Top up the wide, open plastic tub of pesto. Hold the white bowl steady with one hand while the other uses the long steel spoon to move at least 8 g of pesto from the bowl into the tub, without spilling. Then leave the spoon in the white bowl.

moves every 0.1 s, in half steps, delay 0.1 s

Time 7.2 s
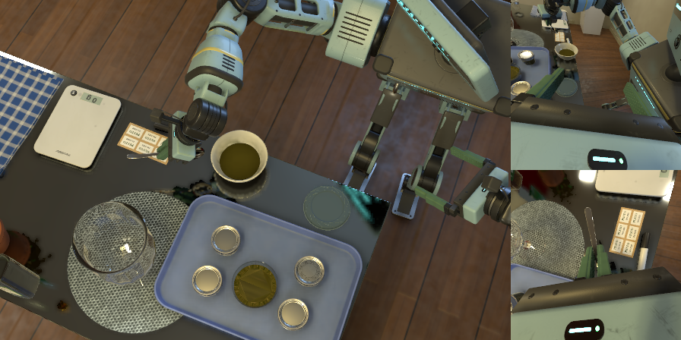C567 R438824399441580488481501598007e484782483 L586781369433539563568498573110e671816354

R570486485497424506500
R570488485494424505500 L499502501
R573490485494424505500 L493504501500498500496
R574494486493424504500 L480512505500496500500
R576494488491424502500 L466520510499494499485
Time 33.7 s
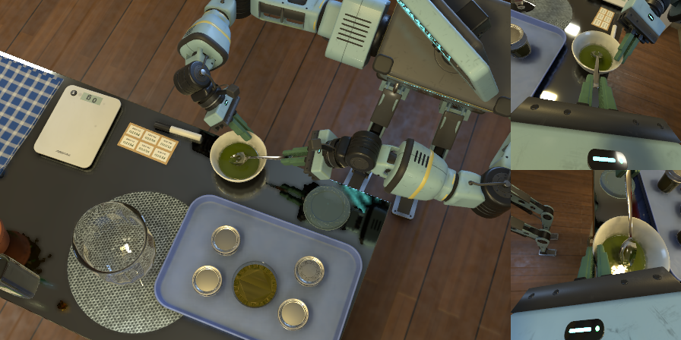C567 R489845421564564458475466410007e480821516 L510834400420557519523500597012e627812368

L497520500501500504500
L497512500
L497506500501500501500
hold
hold
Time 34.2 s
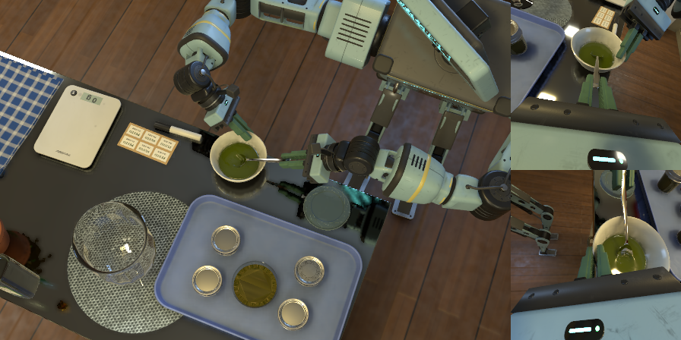C567 R489845421564564458475466410007e480821516 L509837400419555519523499597012e628815368

hold
R500500500500500500526 L500498500500500500521
hold
L500500500
hold
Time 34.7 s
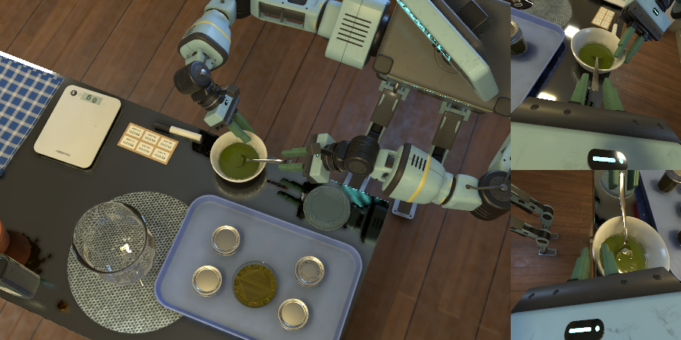C567 R489845421564565458475465410033e480821516 L509837400419555519523499597033e628815368

hold
hold
R499498501 L501500499
R499496501 L504496499
R496488504500500500503 L511490498500500500504
